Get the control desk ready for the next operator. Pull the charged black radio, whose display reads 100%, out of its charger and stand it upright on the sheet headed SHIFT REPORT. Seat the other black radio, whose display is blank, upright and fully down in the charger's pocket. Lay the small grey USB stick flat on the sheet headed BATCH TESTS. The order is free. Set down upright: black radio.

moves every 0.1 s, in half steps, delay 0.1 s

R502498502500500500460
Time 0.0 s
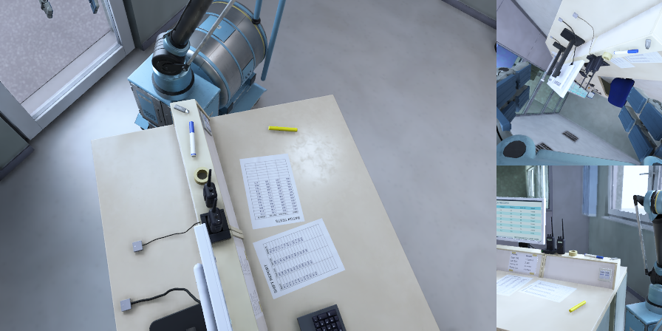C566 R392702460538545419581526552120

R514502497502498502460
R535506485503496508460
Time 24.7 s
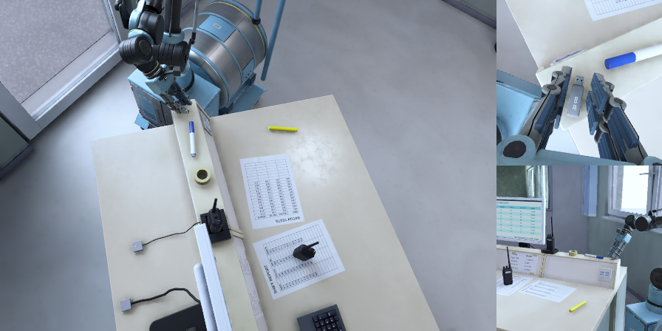C566 R471768426553582478462500408029

hold
hold
hold
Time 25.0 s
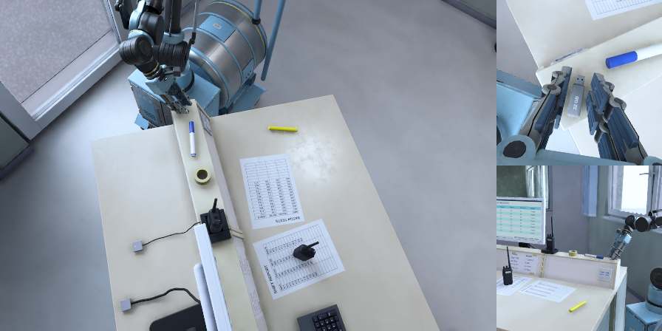C566 R471768426553582478462500408029

R502500502500500500484
hold
hold
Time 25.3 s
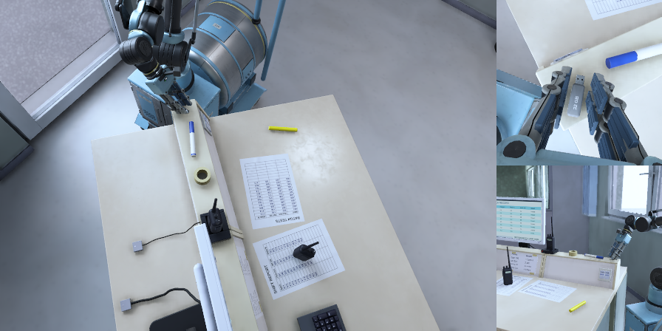C566 R471769426553582478462500408025

hold
R502494500
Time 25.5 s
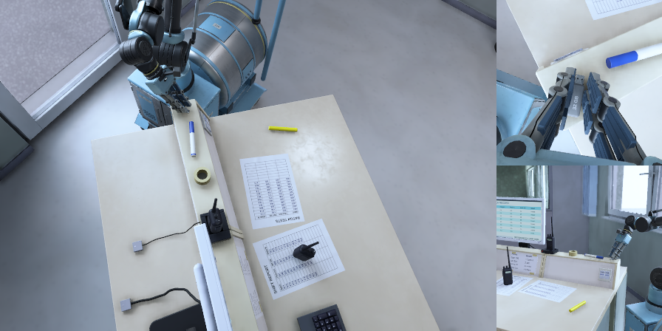C566 R471769426553582478462500408018

R502474500500500500494
R502452502
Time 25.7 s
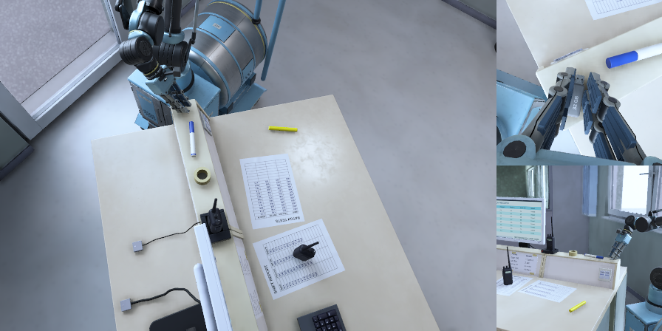C566 R471768426553582478462500408018

R502446502
R502452502
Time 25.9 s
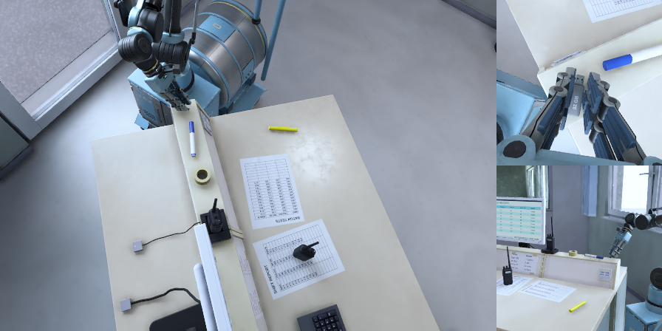C566 R471762426553582478462500408018

R502472502500500500500
R502490502
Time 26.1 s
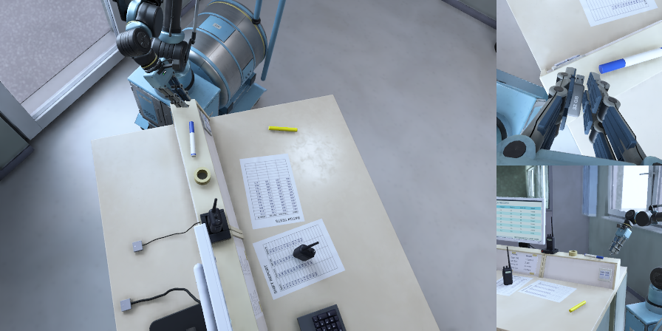C566 R470757426553582478462500408018

hold
hold
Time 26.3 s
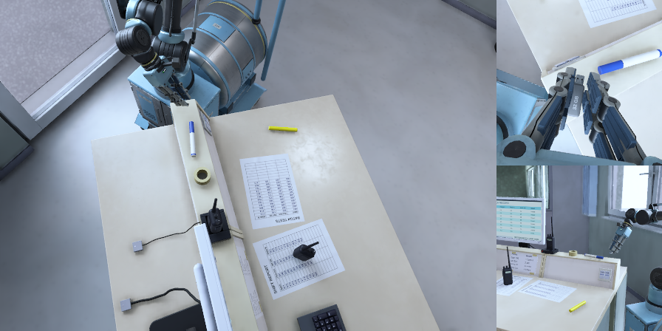C566 R470757426553582478462500408018

R523500492500506500500
R546502480500510500500
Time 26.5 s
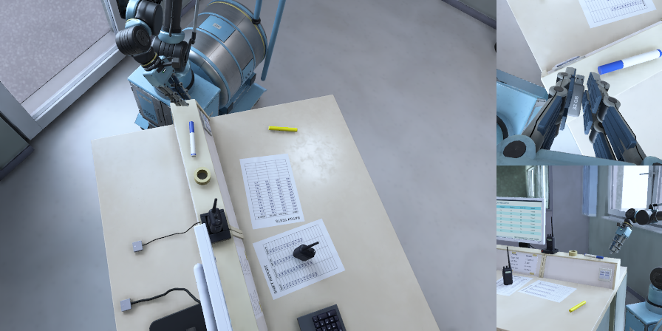C566 R472757425553582477460500408018

R567504470500514500500
R580508463498518500500
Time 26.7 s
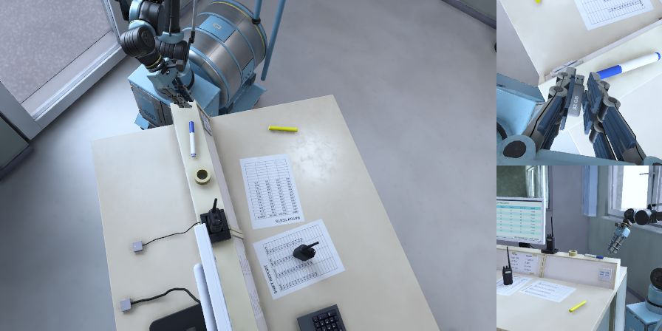C566 R479758422551582475456500410018

R590510460498520500500
R592512456498522498500
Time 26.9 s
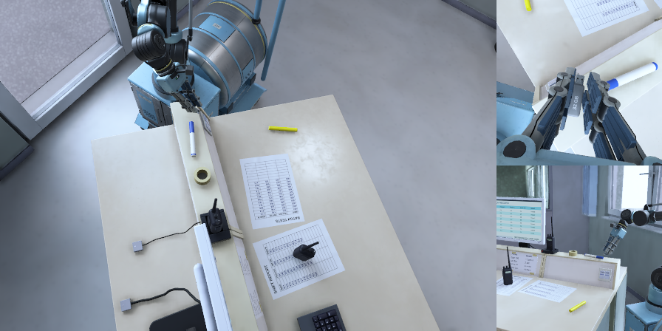C566 R488759417549582471449500414018

R592516454500522498500
R593520452500520498500
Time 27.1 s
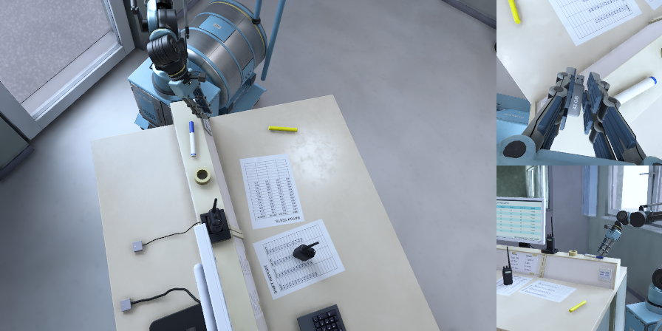C566 R495761413547582468444500417018

R593522450498520500500
R591526448498520500500
